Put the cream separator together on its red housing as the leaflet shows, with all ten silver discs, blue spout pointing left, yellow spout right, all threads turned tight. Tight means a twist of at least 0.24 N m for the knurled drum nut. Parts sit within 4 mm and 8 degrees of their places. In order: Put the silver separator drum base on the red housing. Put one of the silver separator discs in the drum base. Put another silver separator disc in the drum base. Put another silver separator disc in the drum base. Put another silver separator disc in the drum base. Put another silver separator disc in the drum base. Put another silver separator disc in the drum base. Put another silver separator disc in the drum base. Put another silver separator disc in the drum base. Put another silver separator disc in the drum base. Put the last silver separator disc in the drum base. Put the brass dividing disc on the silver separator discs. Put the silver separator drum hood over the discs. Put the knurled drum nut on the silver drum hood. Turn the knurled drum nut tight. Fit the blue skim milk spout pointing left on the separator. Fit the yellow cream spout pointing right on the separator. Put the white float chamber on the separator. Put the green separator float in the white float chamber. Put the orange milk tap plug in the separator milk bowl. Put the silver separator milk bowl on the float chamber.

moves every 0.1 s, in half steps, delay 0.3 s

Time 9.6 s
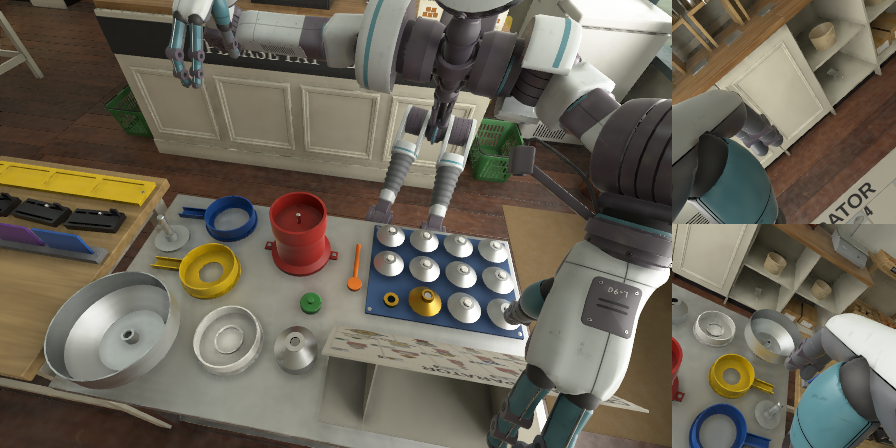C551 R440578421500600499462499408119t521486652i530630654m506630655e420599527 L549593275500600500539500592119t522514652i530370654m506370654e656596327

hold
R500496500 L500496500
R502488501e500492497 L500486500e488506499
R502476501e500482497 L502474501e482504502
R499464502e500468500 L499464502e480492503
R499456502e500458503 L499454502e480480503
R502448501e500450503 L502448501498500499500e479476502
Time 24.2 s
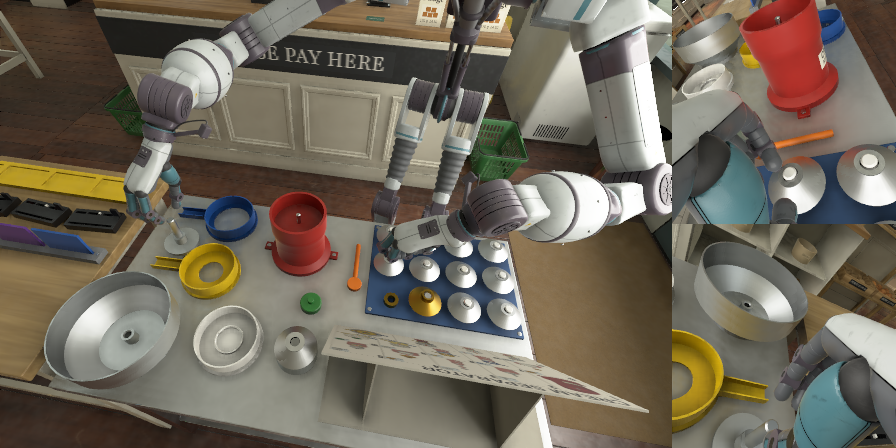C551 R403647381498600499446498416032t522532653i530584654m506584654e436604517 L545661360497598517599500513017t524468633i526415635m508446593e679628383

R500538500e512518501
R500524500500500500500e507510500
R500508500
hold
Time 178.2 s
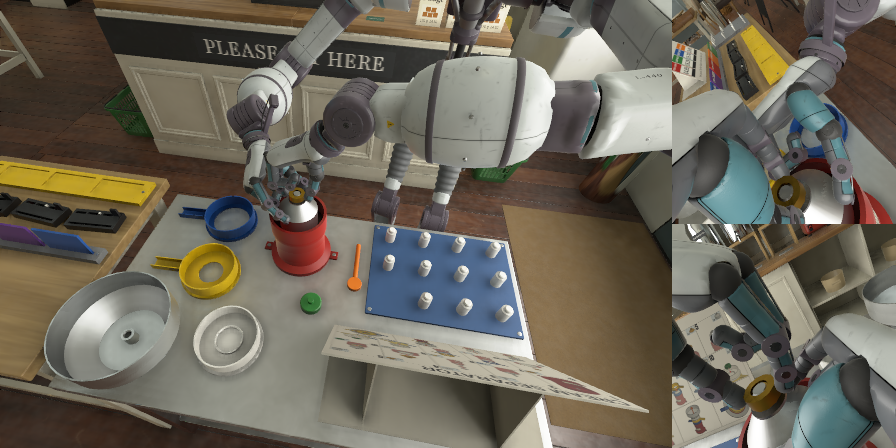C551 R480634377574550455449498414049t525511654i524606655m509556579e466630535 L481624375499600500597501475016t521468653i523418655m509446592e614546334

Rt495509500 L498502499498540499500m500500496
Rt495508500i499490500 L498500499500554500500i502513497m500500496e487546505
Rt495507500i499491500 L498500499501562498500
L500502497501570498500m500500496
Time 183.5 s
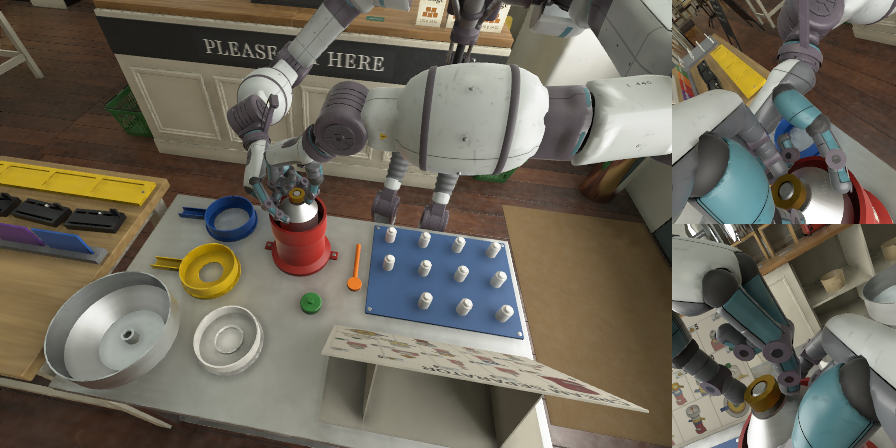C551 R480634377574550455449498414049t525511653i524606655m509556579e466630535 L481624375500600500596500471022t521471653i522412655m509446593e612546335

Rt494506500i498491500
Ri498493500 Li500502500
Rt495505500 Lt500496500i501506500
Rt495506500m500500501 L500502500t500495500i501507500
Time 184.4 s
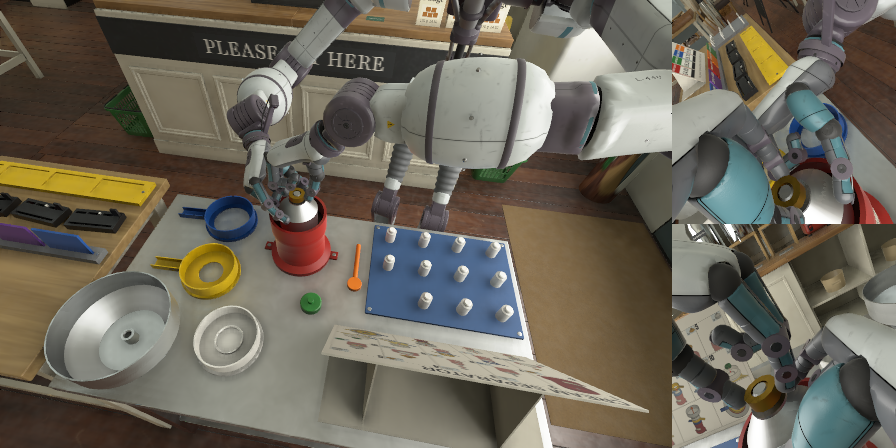C551 R480634377574550455449498414049t525511653i524606655m509556580e466630535 L482623375499600500597501475017t521469653i523417655m509446593e614546334

Rt495509499 L498502499498542499500t501488498m500500496
Ri499489500 L498502499501556498500m500500496e485550507
Rt495509499 L498502499501564498500t501489498m500500496
Rt495508500i499490500 L498502499501572498500
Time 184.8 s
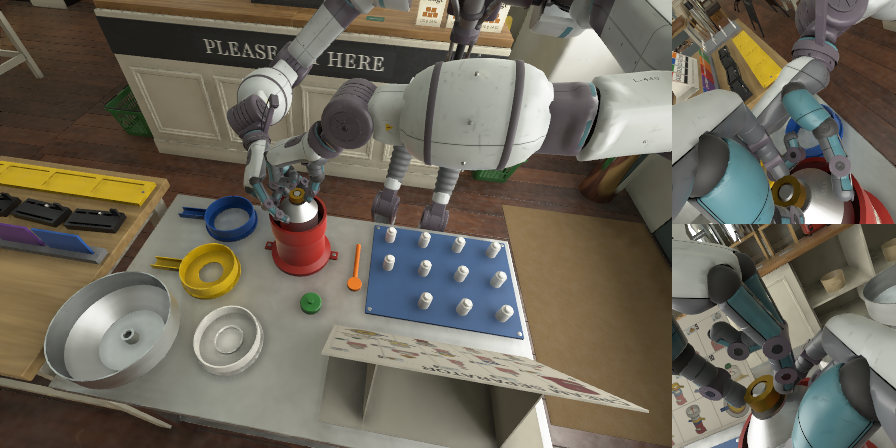C551 R480634377574550455449498414049t525512654i524606655m509555579e466630535 L481624375500600499592500461016t522468653i523418654m509446588e613548334

Rt495507500i499492500 L498502499501576498500m500500496
Rt495506500 L497502500501584498500e429530521
Rt495507500 L497502500498594499500m500500496
L496502499500598497500e397504535
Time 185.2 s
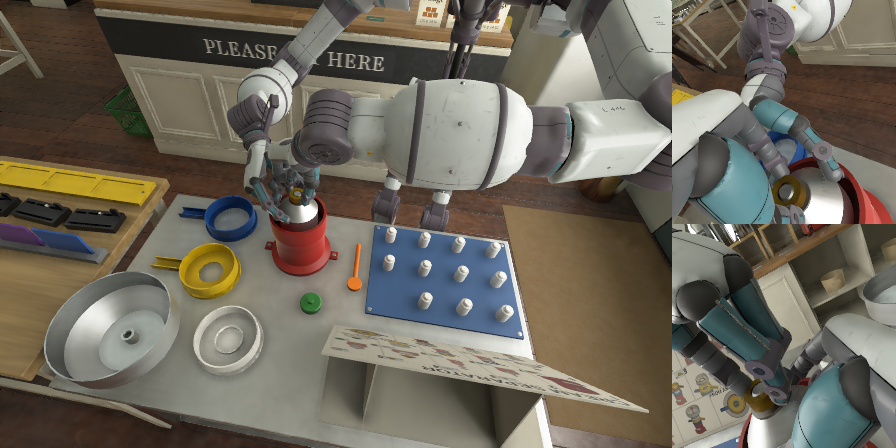C551 R480634377574550455449498414049t525511653i524606655m509555579e467630535 L482624375499600500555500417016t522468653i523418654m509446582e606560337

Rt495508500i499491500 L496502499500600497500m500499498
Rt495509499i499490500 L497500500498600496500e393482544
L498502499495600497500
Ri499489500 L498500499495602497500e406470546
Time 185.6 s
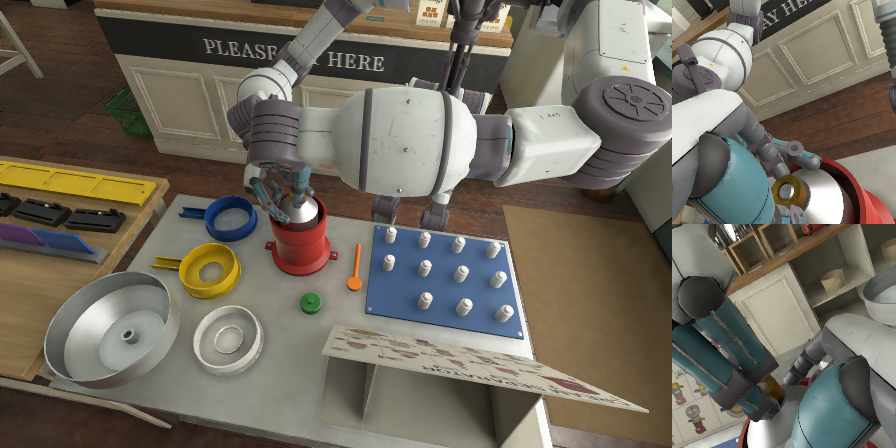C551 R480635377574550455449498414049t525511654i524606655m509555579e466630535 L481624375498600501495501400016t522468653i523418654m509445579e587563344

Ri499490500 L498500499496602495500
Rt495507500i499491500 L498502499495600497500e429466538
Rt494506500i498492500 L498502499495600497500
L498500499496600499500e459458523
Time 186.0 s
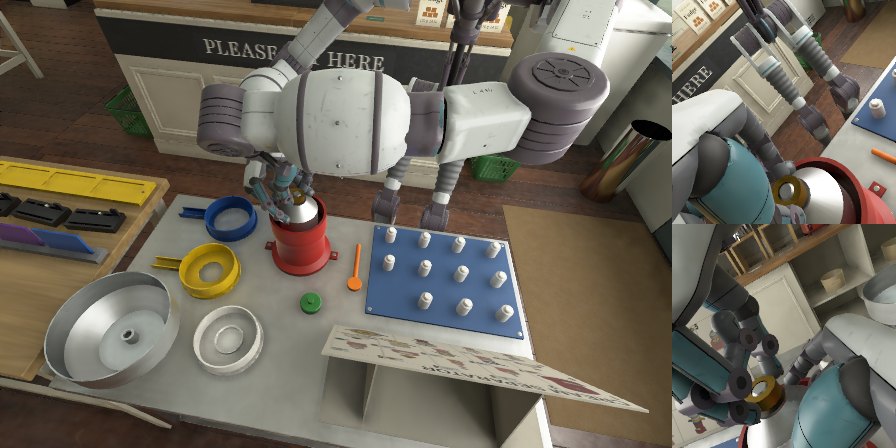C551 R480635377574550455449498414049t525512653i524606655m509555579e466630535 L482624376498600502428500430016t522468653i523418654m509445579e568558353

L498500499496598499500
Rt495507500 L500502497494568498500e484464508
hold
Ri499491500 L497500498
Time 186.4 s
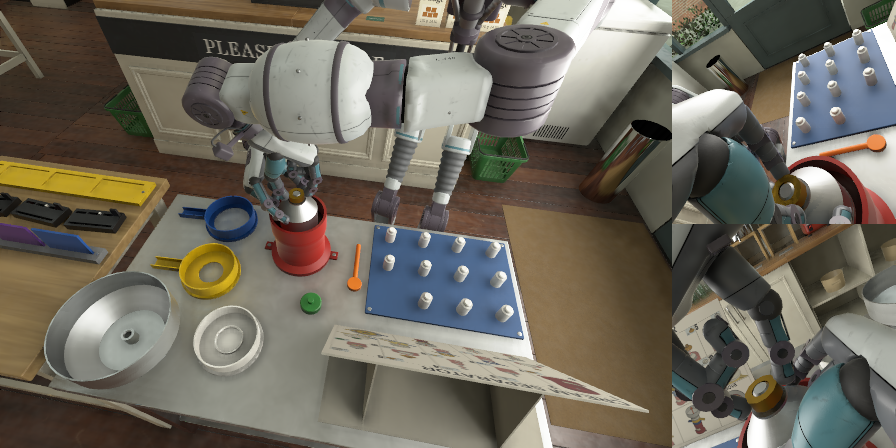C551 R480634377574550455449498414049t525511653i523606655m509555579e466630535 L482624376499600502400499496016t523468653i523418654m509445579e561551357

Rt494508499i499490500 L497500498498500499500t499489497
Ri499489500
Lt499491498i502510498
Ri499490500 Lt500497499i501505499
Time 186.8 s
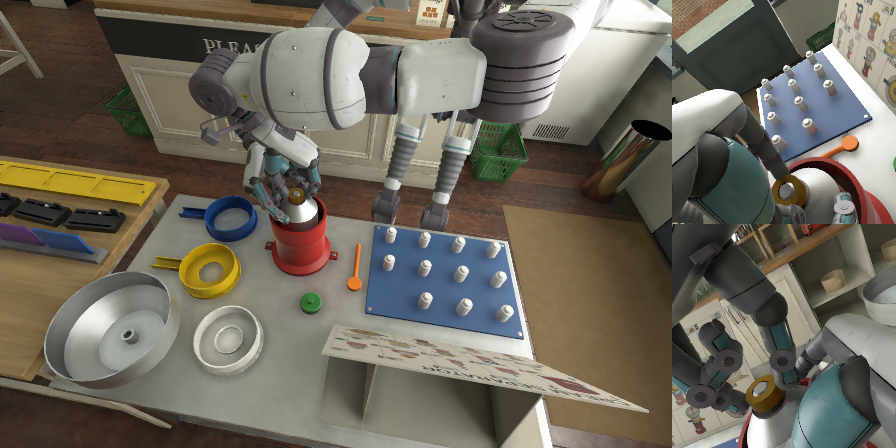C551 R480634377574550455449498414049t525511653i523606655m509555579e466630535 L482624376500600500400500508016t523468653i523417654m509445579e559548358

Lt501500500i500501500
Rt494506500i499492500 Lt501501500i499500500
Lt500501500i500499500
Lt500501500
Lt500502500i500499499
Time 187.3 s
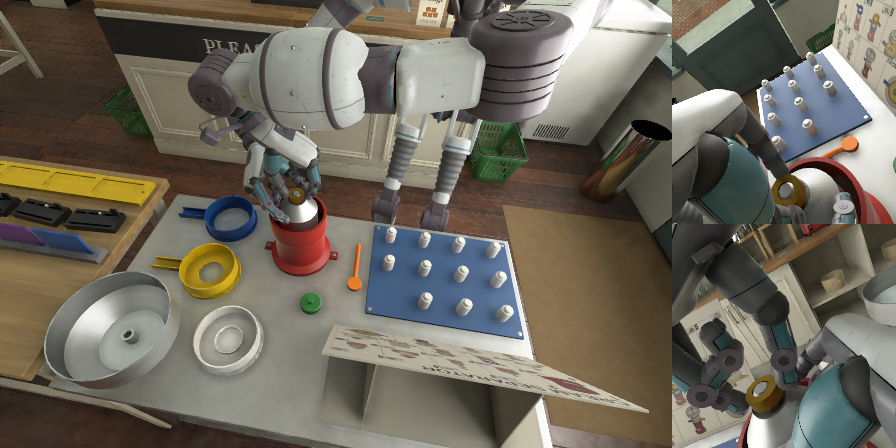C551 R480634377574550455449498414049t525511653i523606655m509555579e466630535 L482624376500600500400500508019t523469653i522415655m509445579e559548358

Rt494508500i499491500
L500502497500498500500
Ri499490500 L500502497502468501500
Rt494509499i499489500 L498502499502428501500e512530494
Rt495509499 L498502496500406500500m500500502
L498502496500400500500t500501500m500501507e534532480
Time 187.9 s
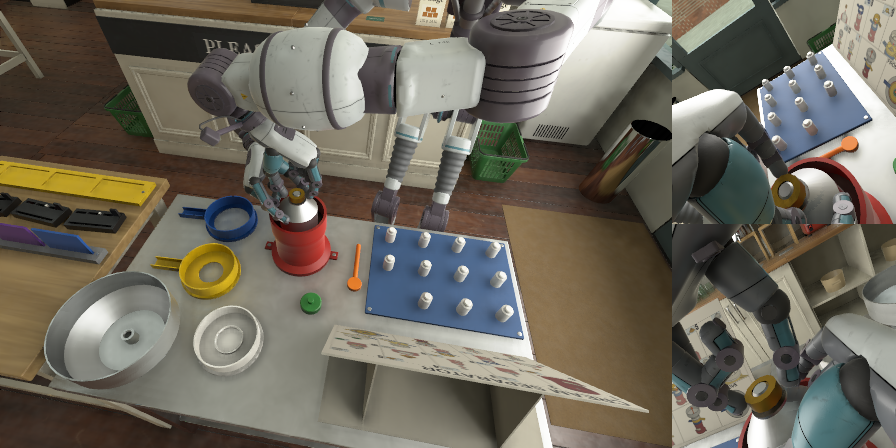C551 R480634377574550455449498414049t525512654i523607655m509555579e466630535 L482624376499600500400499491021t523471653i522414654m509445579e560550358

L500502497502400501500t499501500
Rt494508500i499490500 L500502497502400501500i500499500m500501506e563528464
L501502496503400502500i500499501m499500506
Rt494507500i499491500 L501502496503400502500m499500506e589522455
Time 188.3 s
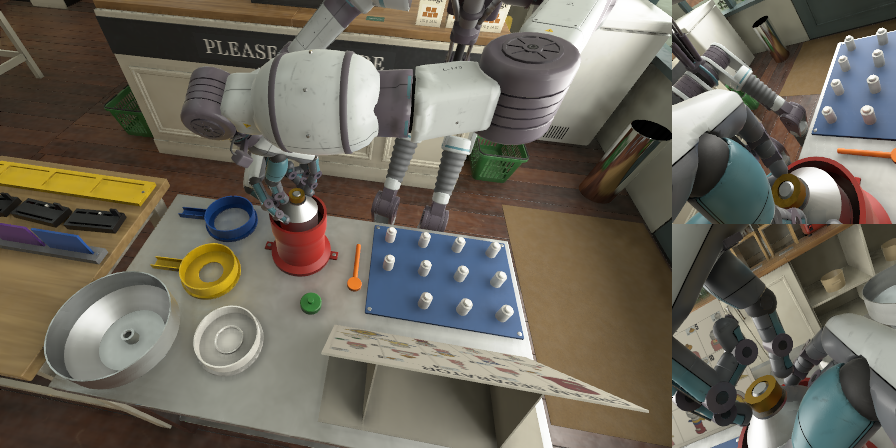C551 R480634377574550455449498414049t525512653i523606655m509555579e466630535 L481624376500600499425499434021t522471653i522414654m509446585e566556354

Rt494508500i499490500 L501500496503400502500m500500503
Rt494509499i499489500 L500500497503398502500m500500502e605512457
R502512501t495511499i500488500 L501502498502398504500
L501500498502400504500m500499502e606494465
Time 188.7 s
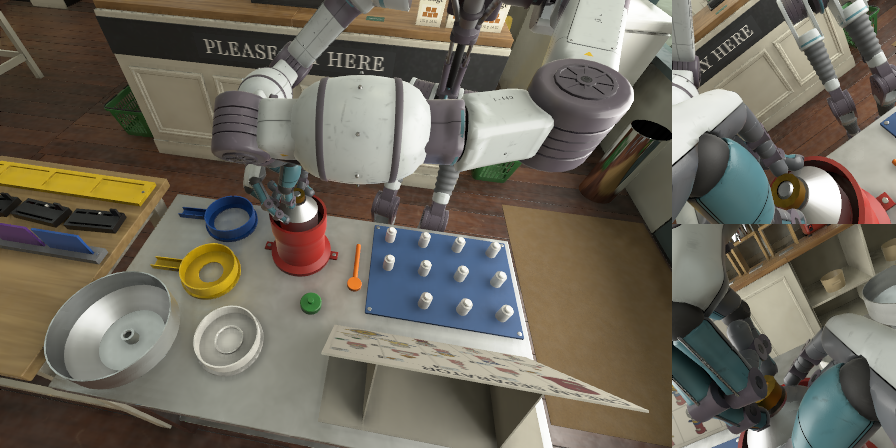C551 R480634377574550455449498414049t525511654i523606655m509555579e466630535 L481624375500600498489498401022t522471653i523412655m508446591e583561345

Ri499488500 L501500498504408505500
Rt495509500i499489500 L501498498502418504500e575470477
R501512498t495508500i499490500 L500502500502424504500
L500500500501432506500
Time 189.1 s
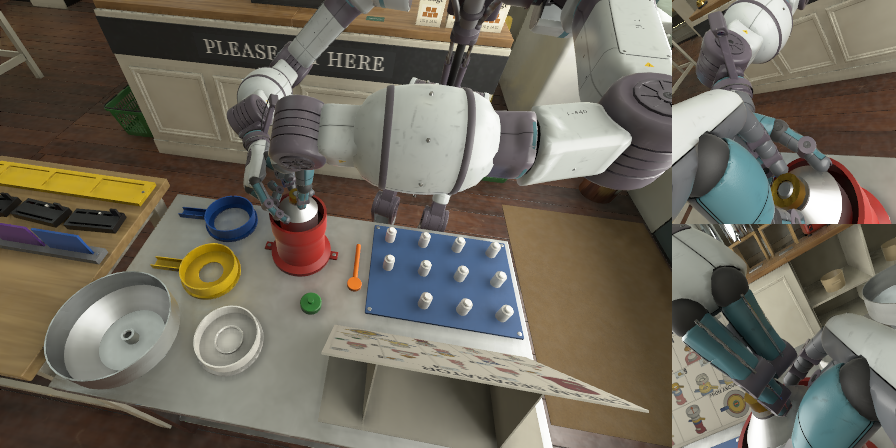C551 R480634377574550455449498414048t525512653i524607655m509555579e467630535 L481624375501600499564499423022t522471653i523413655m509445593e603559338

Rt495509499i499489499 L502502501500440503500e531450490
Rt495511499i499487499 L502500501500444503500e522464493
L499500502500462503500
Rt495509499i499490500 L500504500499484502500
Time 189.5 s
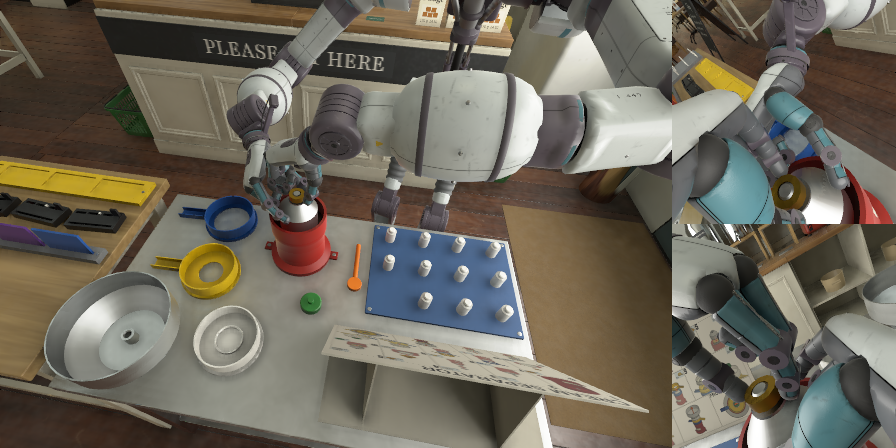C551 R480634377574550455449498414049t525511653i524606655m509555579e466630535 L482624375501600500593499462022t522471653i523413655m509445593e612549335

Rt495507499i499492500
Rt495505500i499493500
Rt494504500i498495500m500500501 Li500502500
Rt495504500i498496500m500500503 Lt499496501i500506500
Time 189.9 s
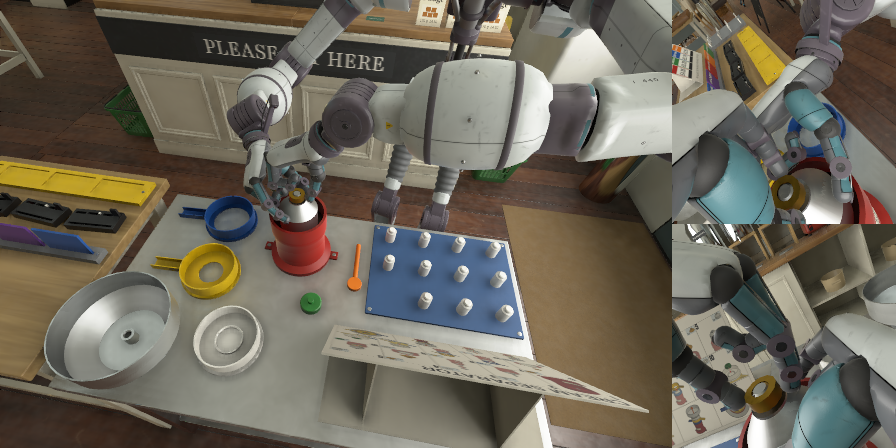C551 R480635377574550455449498414049t525511653i524606654m509555579e466630535 L482624375500600499596500474022t522471653i523413655m509445593e613547334

Ri498495500m500499504 Lt500493501
Rt495506500i499493500 Lt500495500i501506500
Rm500500501 Lt500498499i500503499
Rm500501498 Lt500495498i501508498m500500498
Rt495506500i499492500 Lt501490497i502511497m500501496
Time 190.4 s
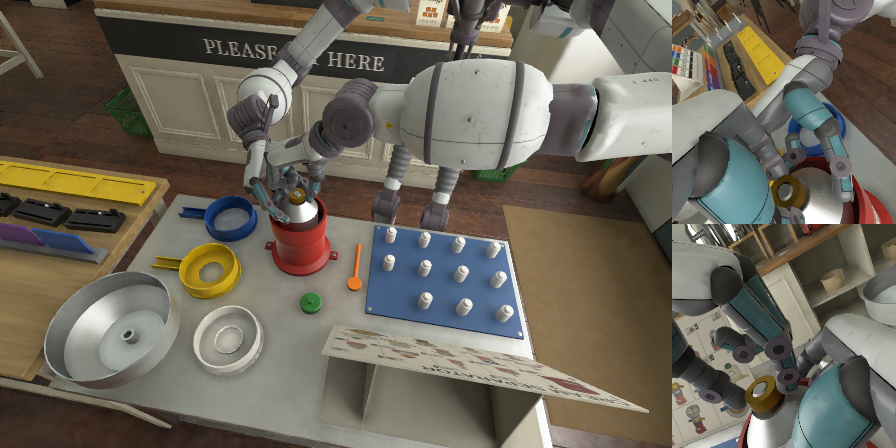C551 R480634377574550455449498414049t525511653i524607654m509555582e466630535 L482624375500600499596500474017t521468654i523416655m509445593e614547334

Rt495507499m500500498 L498500499t501487497i502513497
Rm500500498 Lm500500496
Rt495507500 L498500499500520500500m500500496
Rt495506500 L500500500500544500500m500500496
Rt495505500i498493500 L498500499501558498500m500500496e485554507
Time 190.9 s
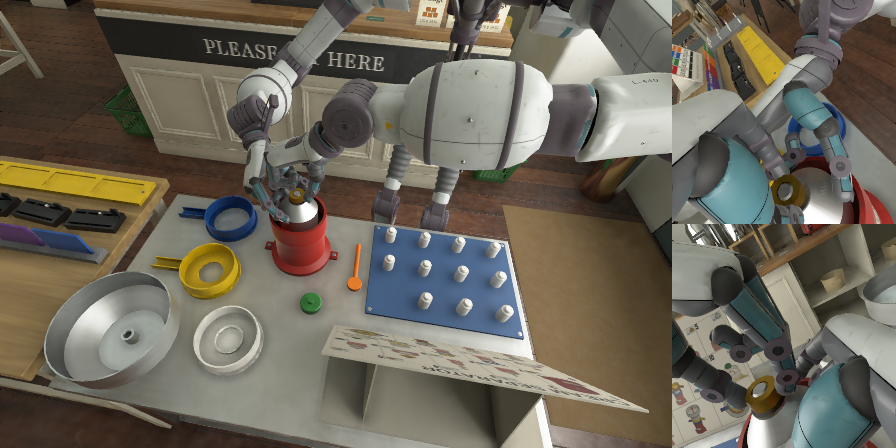C551 R480635377574550456449498414049t525511653i524606654m509555580e466630535 L481624375500600499596500474015t521467653i523418655m509446589e613547334

R500514500i498494500m500500501 L497500498501564498500
Rm500500502 L498500499501570498500t501489498m500500496
R502512501 L498500499500576500500
Ri499493500 L497500500501586498500m500500497e425526523
